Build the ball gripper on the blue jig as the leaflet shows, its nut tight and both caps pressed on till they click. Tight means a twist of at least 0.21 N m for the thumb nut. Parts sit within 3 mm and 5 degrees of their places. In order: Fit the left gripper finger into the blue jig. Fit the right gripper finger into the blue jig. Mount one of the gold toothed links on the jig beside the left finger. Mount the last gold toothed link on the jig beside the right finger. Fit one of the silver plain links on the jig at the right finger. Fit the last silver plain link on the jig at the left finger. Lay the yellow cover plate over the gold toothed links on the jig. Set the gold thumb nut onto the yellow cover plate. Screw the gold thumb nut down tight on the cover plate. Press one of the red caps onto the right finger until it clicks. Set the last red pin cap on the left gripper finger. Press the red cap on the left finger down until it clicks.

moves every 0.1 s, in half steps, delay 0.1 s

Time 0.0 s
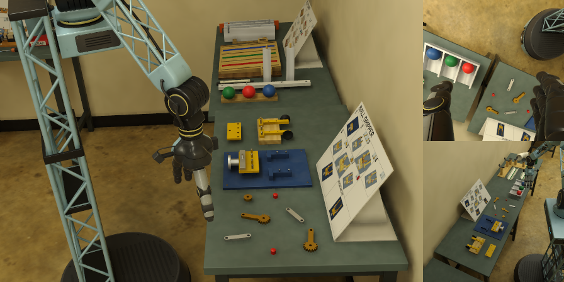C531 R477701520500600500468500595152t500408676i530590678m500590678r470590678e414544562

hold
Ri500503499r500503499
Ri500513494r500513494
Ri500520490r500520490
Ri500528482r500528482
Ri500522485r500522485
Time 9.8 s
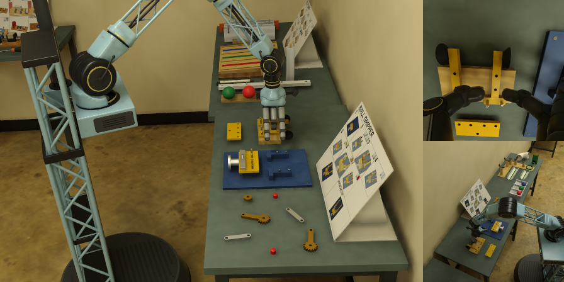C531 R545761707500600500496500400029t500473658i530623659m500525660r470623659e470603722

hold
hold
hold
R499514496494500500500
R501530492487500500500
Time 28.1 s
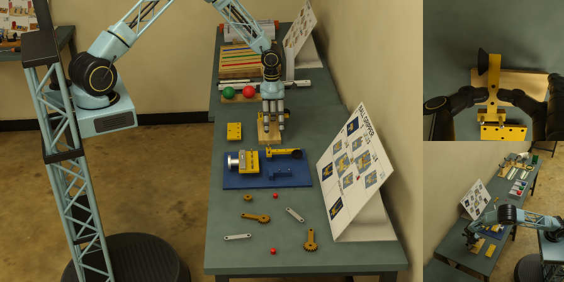C531 R546762725500600500497500400011t500480657i530608670m500515659r470606670e467607731

R502464393i500495503r500491504
R502478387
R501486384i500496502m500478487r500495502
R501492384
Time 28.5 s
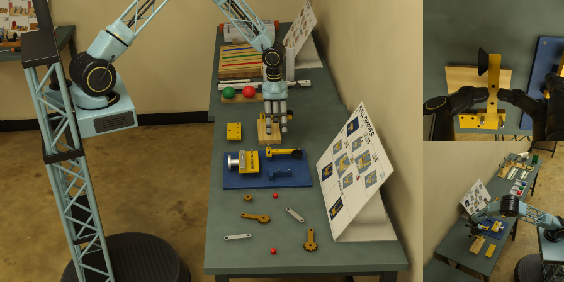C531 R547753703500600500497500400011t500480657i530603673m500515659r470596675e469599718

R501496384
R502502382i500497501
R502506382
R502508382498500499500i500497501
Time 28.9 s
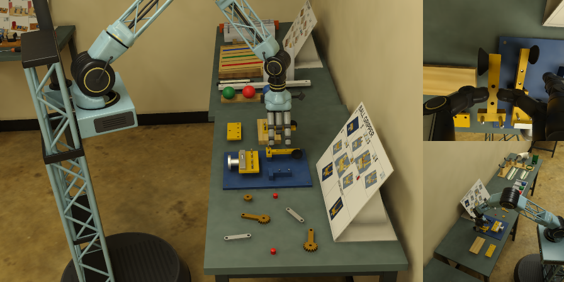C531 R547753678500600500497500400011t500480657i530600674m500515659r470594676e473597704

R503510385i500496501
R501514386
R501520386
R502524395
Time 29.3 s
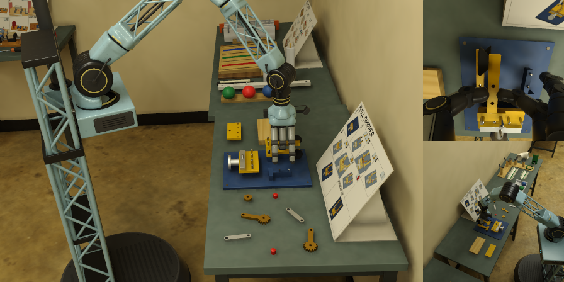C531 R547755653500600500497500400011t500480657i530595676m500515659r470594676e479599690

R503528410
R500530443
R499530472
R501518492
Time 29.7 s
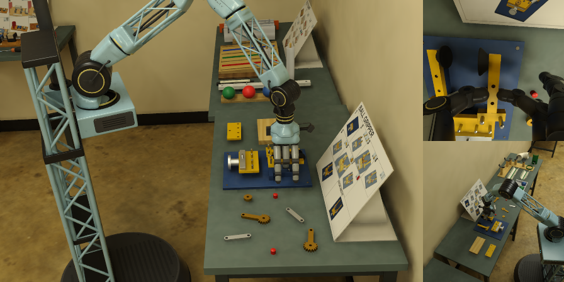C531 R548761634499600500497500400011t500480657i530594676m500515659r470594676e485604677

hold
hold
hold
hold
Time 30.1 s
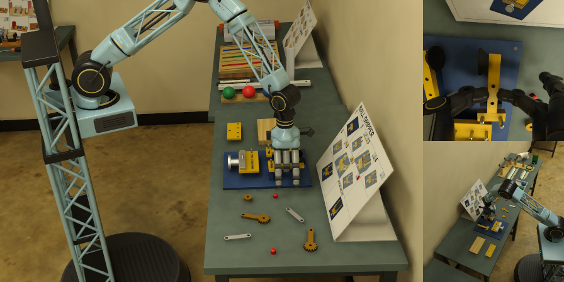C531 R548764633500600499497499400011t500480657i530594676m500515659r470594676e486606676

R497504501496500499500
R495508503494502498500
R496510505
R499510502498500499500
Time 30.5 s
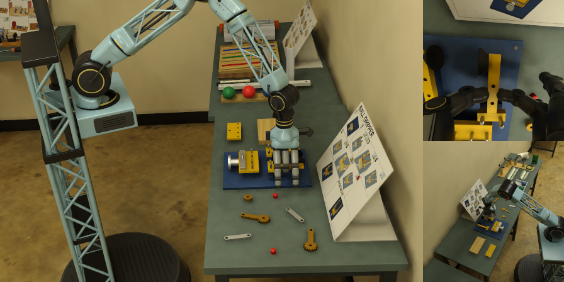C531 R547765634500600497496497400011t500480657i530594676m500515659r470594676e486606678

R498510499
R500508500
R500510500
R500514500
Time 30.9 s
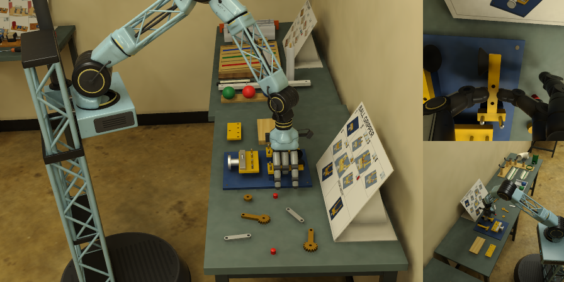C531 R547767634501600496496496400011t500480657i530594676m500515659r470594676e487607678

R500510500
hold
hold
Rt500510496m500483491
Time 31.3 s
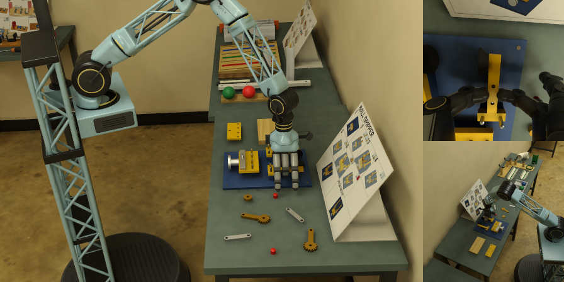C531 R547769634500600496496497400011t500480657i530594676m500515659r470594676e487608678

R498500499t500503498m500494497
R498498499t500499500m500499500
R500494500m500501500e499498508
R500476500t500499500
R499458496500504500500t500501499m500499499
R503454467500522500500t500499500i500504498m500502500r500504498
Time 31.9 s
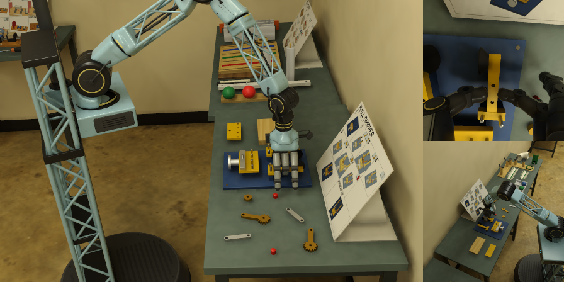C531 R547767634500600496496496400015t500479657i530594676m500517660r470594676e487607679

R508464433500542500500t500495500i500515493m500506500r500515492
R513482405500556500500t500495501i500522488m500507501r500520489
R516492391501562498500i500519488r500520488
R515498387501564498500i500515489r500516488
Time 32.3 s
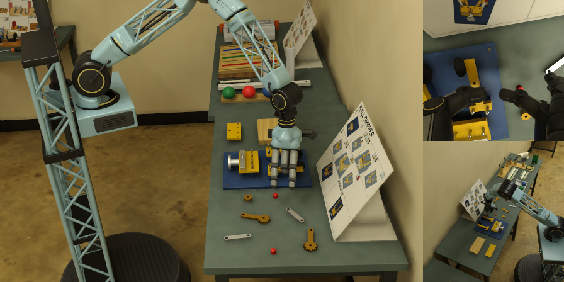C531 R549759621500600496469496405022t500476657i530607670m500521660r470606670e487607677

R513502386501564498500i500510492r500511491
R513506388501562498500i500507494m500501500r500507494
R514508389501562498500i500504497r500504497
R514510389501564498500
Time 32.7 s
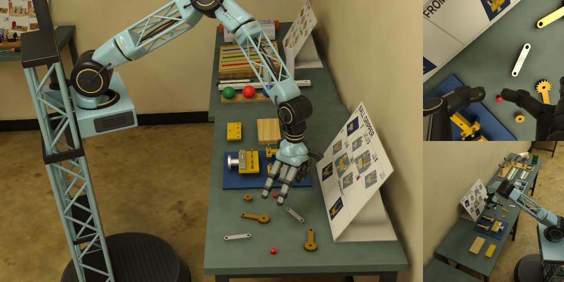C531 R552759597499600497429497430026t500474657i530622659m500523660r470622658e493617667

R514512389501564498500i500501499
R514514389501562498500
R513516388501562496500
R511518392501560496500i500504496
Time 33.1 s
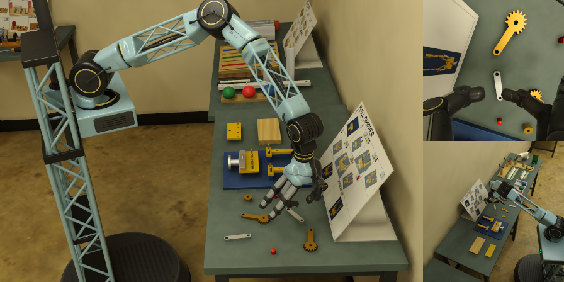C531 R555762573498600499404498471027t500474658i530622659m500524660r470624657e498630653

R512520403501556496500i500505496e508570433
R508518427501544498500
R505516453501528498500
R503506478499514497500i500501499
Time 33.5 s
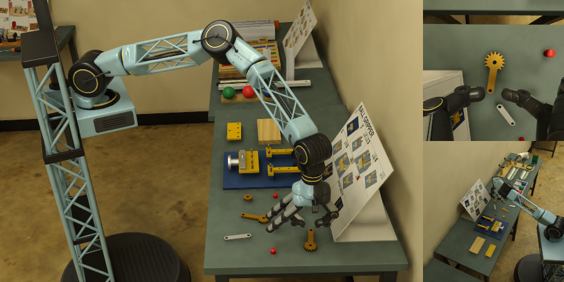C531 R557766553499600500401499512027t500474658i530624658m500524660r470624657e499645639

hold
hold
hold
R499518502
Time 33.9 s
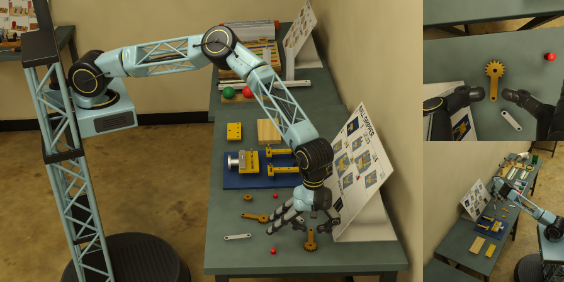C531 R558767550500600500402500518027t500474658i530625657m500524660r470624657e499647637

R498536506
R498544506
R499538504
R497530501
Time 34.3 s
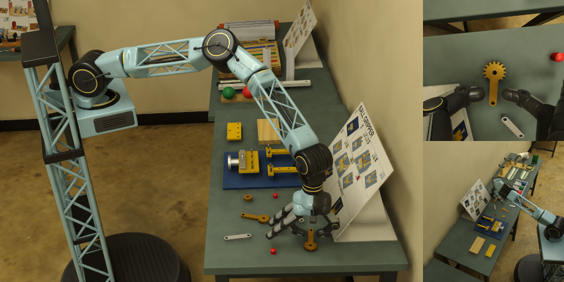C531 R557773551500600500402500518027t500474658i530625657m500524660r470624657e500650636

R500520500
R500512500
hold
hold
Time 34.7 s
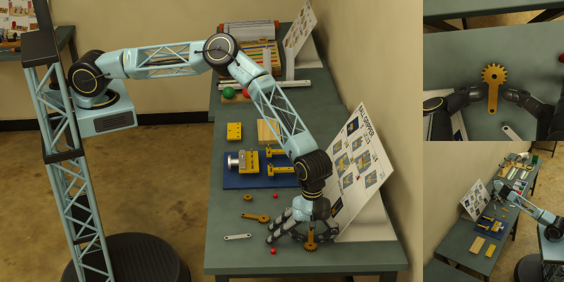C531 R557777551500600500402500518026t500474657i530625657m500524659r470624657e500653636

Rt500503501m500497501
Rt500504501m500496501
hold
Rt500504501m500496501
Rm500496501
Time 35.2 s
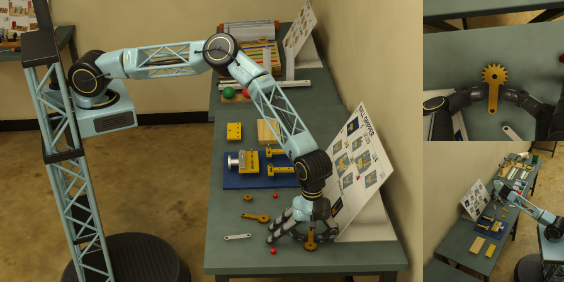C531 R557777551500600500402500518020t500477657i530625657m500521659r470624657e500653636

Rt500503501m500496501
Rt500503500m500496500
Rt500503500m500501500
Rt500499500m500500501
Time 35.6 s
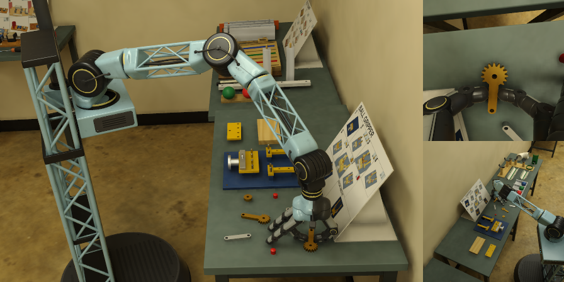C531 R557777551500600500402500518013t500480658i530625657m500517660r470624657e500653636

Rt500503498i500497502m500492497r500497502
Rt500508496i500494505m500483492r500493506
Rt500513493i500493506m500478487r500493506
R500498500i500492506m500481489r500492506
R500484500t500514494m500480489r500492506
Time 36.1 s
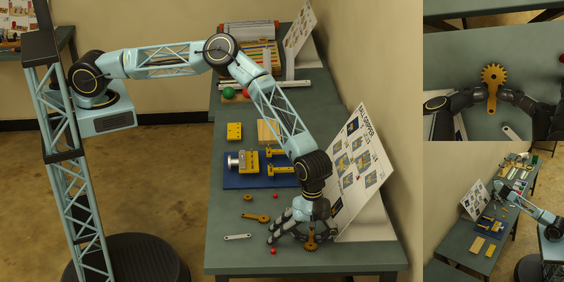C531 R557777551500600500402500518010t500481656i530622659m500514658r470622659e500653636

R501472503501496498500i500492506r500492506
R499470504501490498500t500513493i500492505m500479487r500492505
R497470508500478500500t500513493i500492505m500478487r500492505
R494472517500462500500i500492505r500492505
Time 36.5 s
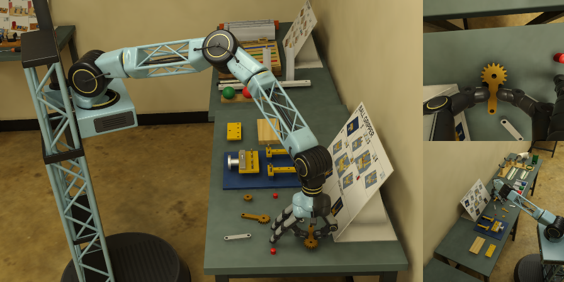C531 R557773551500600500401500514009t500482657i530613666m500515659r470613666e500649636

R493470527500450500500i500492505r500492505
R490472537498444499500i500492504r500492505
R488476540498440499500i500492504r500492504e494454530
R487480544499438502500i500493504r500492504
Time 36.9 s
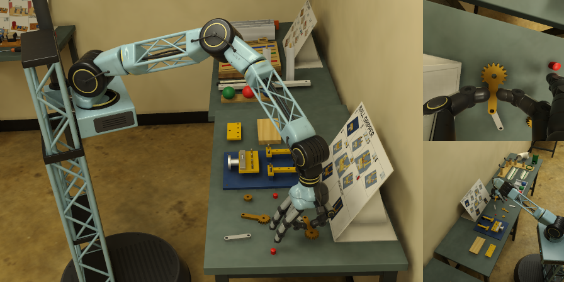C531 R556767556500600500402500480009t500482657i530603671m500514659r470603672e498640639

R487480544499438502500
R487482544500438500500i500495503m500478486r500496502
R485484544500438500500
R486486546500438500500
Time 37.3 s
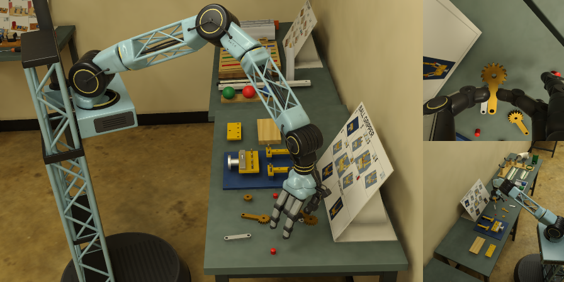C531 R553764566500600499422500438009t500482657i530597675m500514659r470596676e496630645

R488486547501438503500
R486486546501438503500
R486488546500438500500
R486490546500438500500
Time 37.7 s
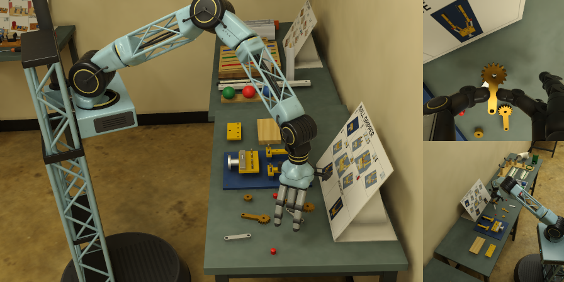C531 R550761575500600500459500409009t500482657i530595676m500514659r470595676e492620647

R486488546500440500500
R486490546500440500500
R486490546499438502500
R486490546499438502500
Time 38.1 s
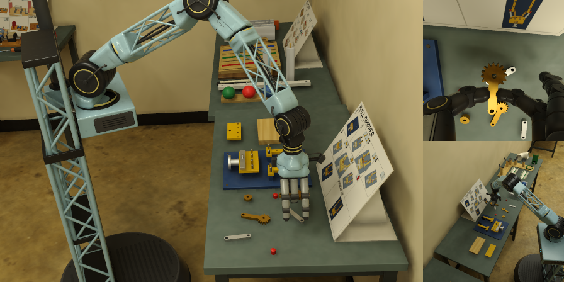C531 R547759585500600500504500400009t500482657i530595676m500514659r470595676e487611648

R486490546502438501500
R485490545502438501500
R485492545500440500500
R486494548500440500500
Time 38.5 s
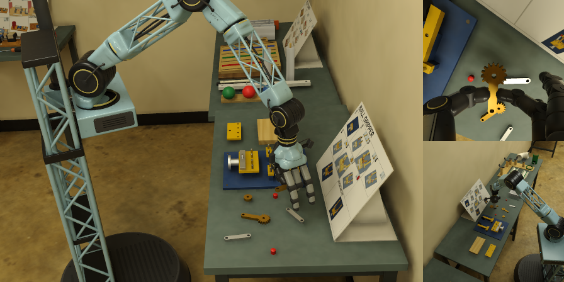C531 R544757595500600500550500413009t500482657i530594676m500514659r470595676e483604648

R488492547502438501500
R486492546501438503500
R486492546499440502500
R486494546500440500500
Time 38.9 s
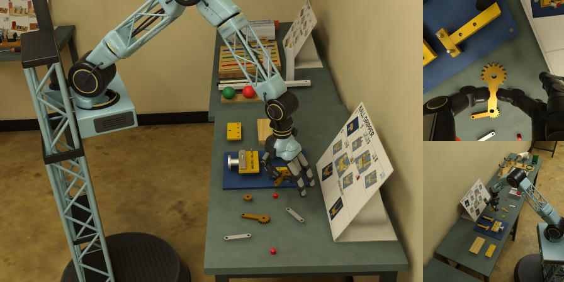C531 R542756605500600500583500445009t500482657i530594676m500514659r470595676e478598648

R485494545502438501500
R485494544502438501500
R486494548500438500500e486482504
R486494548500440500500
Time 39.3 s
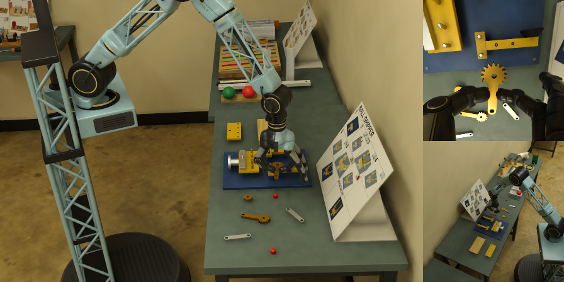C531 R539755615500600500599500488009t500482657i530594676m500514659r470595676e474594647

R486494546502440501500
R487496544502438501500
R487496544500438500500
R485496550499438502500
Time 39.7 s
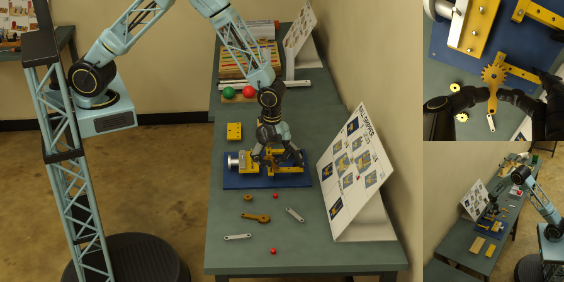C531 R536754625500600500594500535009t500482657i530594676m500514659r470595676e471590647

R486496548499440502500
R486498546502440501500
R486498546502438501500
R486498546500438500500
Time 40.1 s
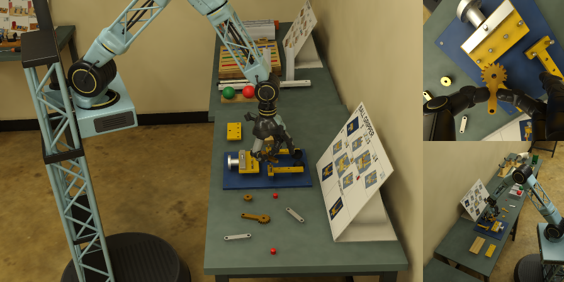C531 R533753636499600500568501573009t500482657i530594676m500514659r470595676e469588647

R486500546500438500500
R486500546502438501500
R486502546502440501500
R486502546500440500500
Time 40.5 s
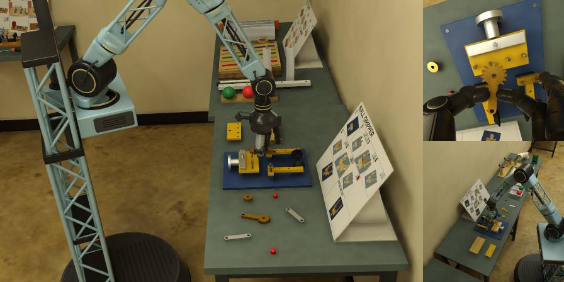C531 R530754646499600500527500596009t500482657i530594676m500514659r470595676e467586646

R486506546500440500500
R488510542500442500500
R490516530502454501500
R494522519501472503500
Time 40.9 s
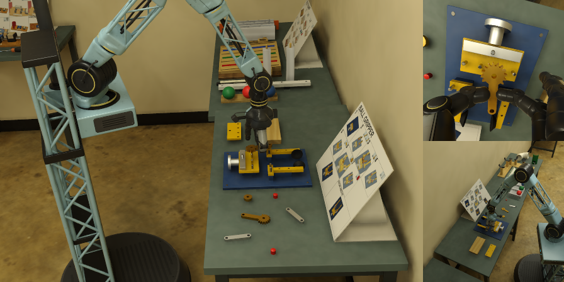C531 R527755655500600499482501598009t500482657i530594676m500514659r470595676e467586646

R497520509500488500500
R499510504500496500500
hold
R501498498
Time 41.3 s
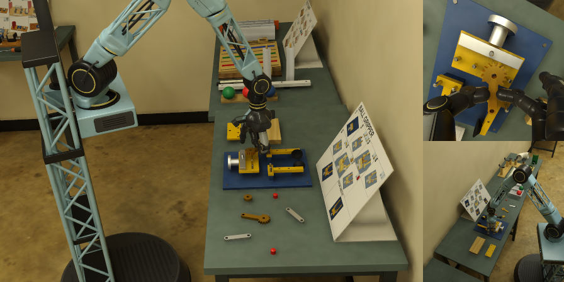C531 R526759658499600500469500595009t500482657i530594676m500514659r470595676e470589645

hold
R500498500
hold
hold
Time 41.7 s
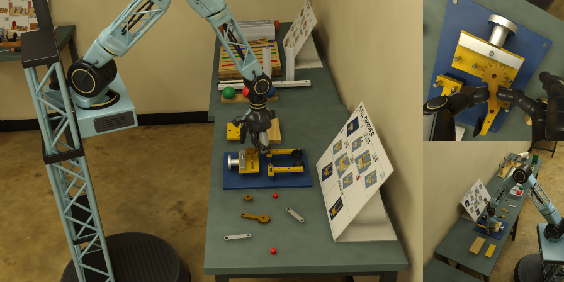C531 R526759658499600500469500595009t500482657i530594676m500514659r470595676e470589645

R500498500
hold
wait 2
R503504503501500503500
R506510506502500507500
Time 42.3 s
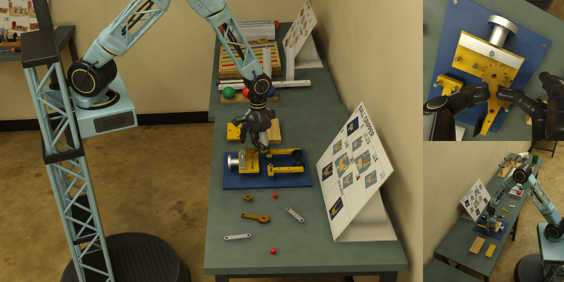C531 R526759658499600500469500595009t500482657i530594676m500514659r470595676e469589645

R505512504
R504510501
R500510500
R498516499t500512494m500477485
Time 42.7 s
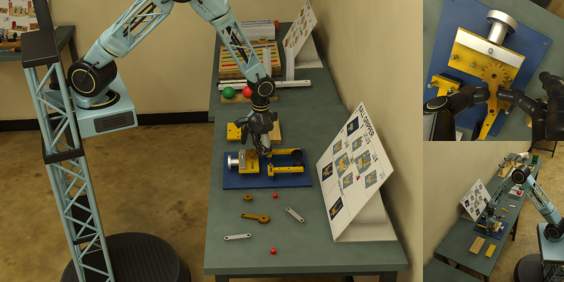C531 R527761659496600501469498595009t500482657i530594676m500514659r470595676e472592644

R500520500
R500518500
R500510500
hold
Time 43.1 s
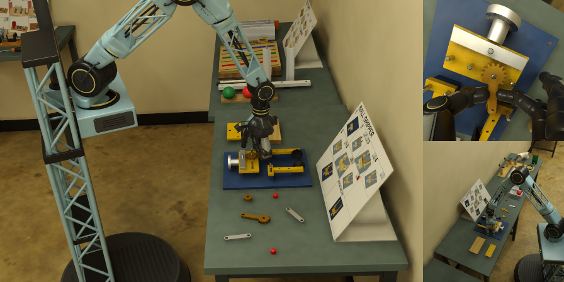C531 R527765659496600501469498595009t500482657i530594676m500514659r470595676e474594644

hold
Rt500506497m500488493
R500498500t500500501m500499500
Rt500499500m500500501
R500494500m500501500
R500478500t500499499
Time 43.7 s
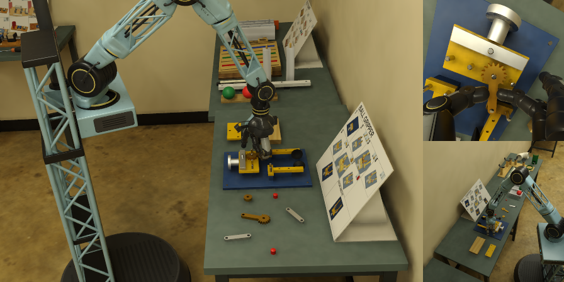C531 R527765659496600501469498595011t500480658i530594676m500516660r470595676e474594644

R497462497t500501499m500498499
R494456475500506500500t500497500i500507497m500503500r500507497
R490462448500514500500t500494500i500517491m500507500r500517491
R485474419500520500500i500519489m500508500r500517491
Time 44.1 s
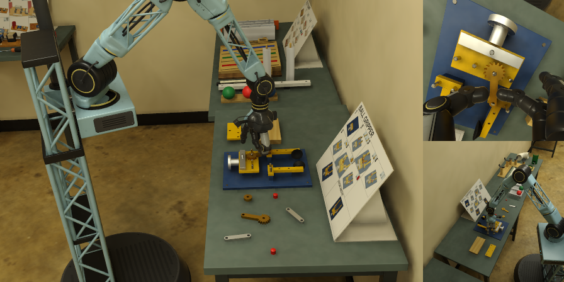C531 R527758657496600500471498596012t500480657i530595676m500515660r470596676e470590643

R481488401499524497500i500516490m500506500r500516490
R480496390499524497500i500514489r500513490
R480502390500524500500i500511491
R478506389500526500500r500508493
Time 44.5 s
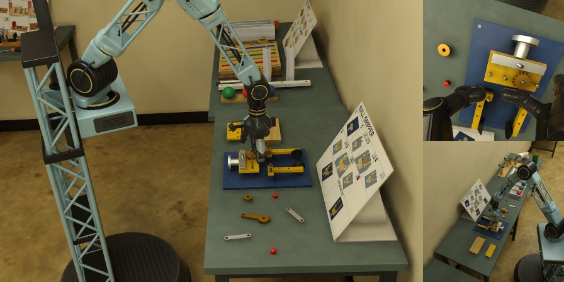C531 R523755637498600500487499599025t500475657i530616664m500523660r470616664e463587634

R478510389498526499500i500505496
R480512390498526499500
R480516390498526499500
R480520392499526497500r500501499
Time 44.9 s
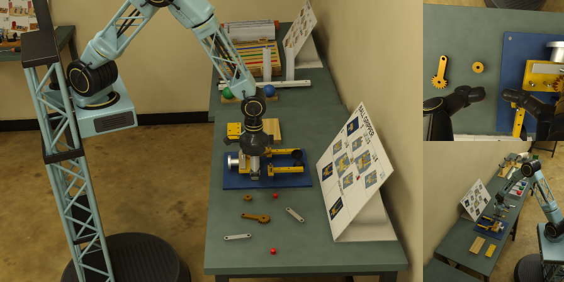C531 R519757613498600501506499600026t500474657i530625657m500524660r470624658e459589622

R480524396499524497500
R482528403499522497500
R485532415499522497500
R489530439498516499500
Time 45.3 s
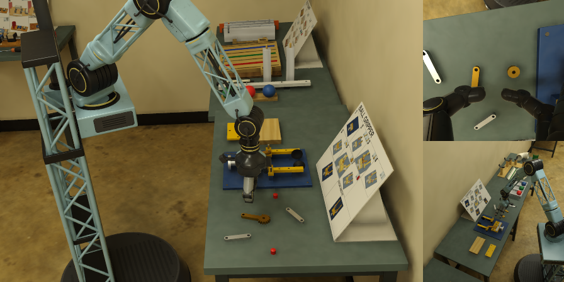C531 R515762590499600501524499597026t500474657i530625657m500524660r470624657e457594610

R494522462498510499500
R498510482
R497502495
hold
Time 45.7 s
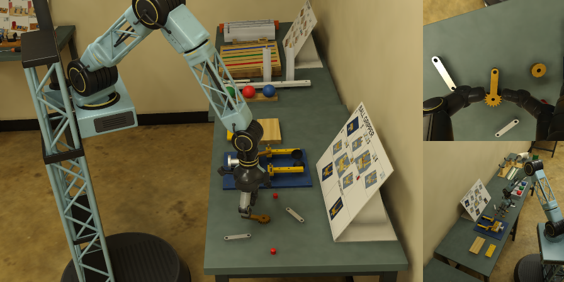C531 R513767581500600500533500594026t500474657i530625657m500524660r470624657e457598605

R499500502
hold
hold
R503518505
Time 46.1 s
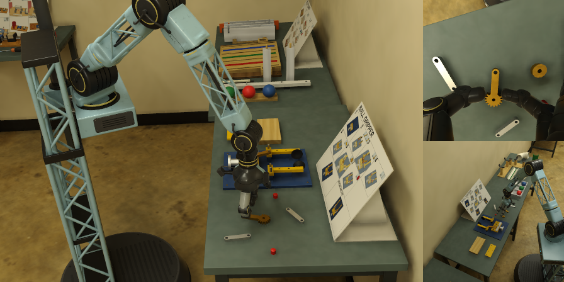C531 R513767581500600500533500595026t500474657i530625657m500524660r470624657e457598605

R504534508
R504542506
R503536503
R499530502
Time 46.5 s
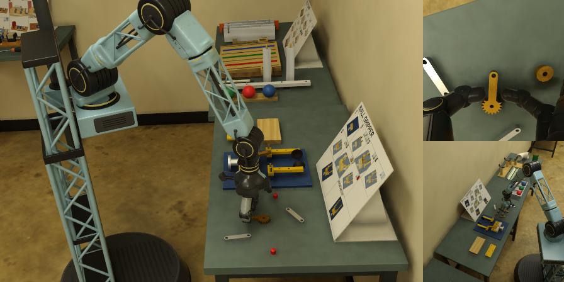C531 R514774582500600500533500594026t500474657i530625657m500524660r470625657e460602604

R500522500
R500512500
Rm500501501
Rt500499501
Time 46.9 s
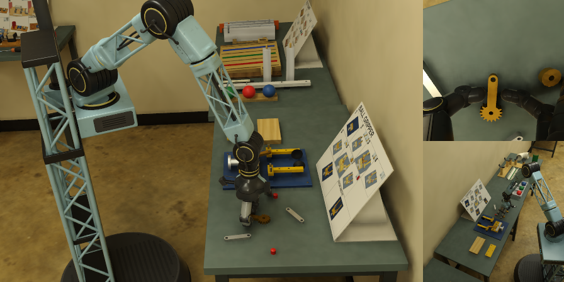C531 R514777582500600500533500595025t500474657i530625657m500523659r470625657e462606603

hold
Rt500501501m500500501
Rt500504501m500496501
hold
Rt500504501m500496501
Rt500503501m500496501
Rt500503501m500496501
